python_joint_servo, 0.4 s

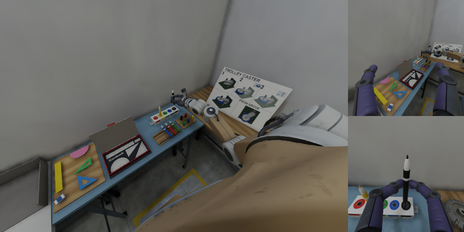R joints 12 19 13 84 -22 -21 108, 591 -431 1020, 96 0 -29, 0 -100 1, 8, tips 0 -12 145, 0 12 146. L joints -24 43 52 130 -59 30 157, 329 310 1227, 62 -78 -7, -78 -62 8, 126, tips 0 75 146, 0 -74 147. Torso joints 628. Base. Head -37 46. Camera 78 -48 1499, 56 -42 -72, -60 -80 0
right.servo_j([0.206, 0.334, 0.225, 1.461, -0.381, -0.368, 1.891])
right.gripper.move(0.008)
right.move_thumb(0.000, -0.012, 0.145)
right.move_index(0.000, 0.012, 0.146)
left.servo_j([-0.418, 0.744, 0.913, 2.273, -1.037, 0.530, 2.746])
left.gripper.move(0.126)
left.move_thumb(0.000, 0.075, 0.146)
left.move_index(0.000, -0.074, 0.147)
torso.move(0.628)
base.move(0.000, 0.000, 0.000)
head.move(-0.641, 0.802)

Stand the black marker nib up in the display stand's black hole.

right.servo_j([0.200, 0.310, 0.234, 1.303, -0.332, -0.085, 1.813])
right.gripper.move(0.000)
right.move_thumb(0.000, 0.001, 0.139)
right.move_index(0.000, -0.009, 0.136)
head.move(-0.640, 0.799)
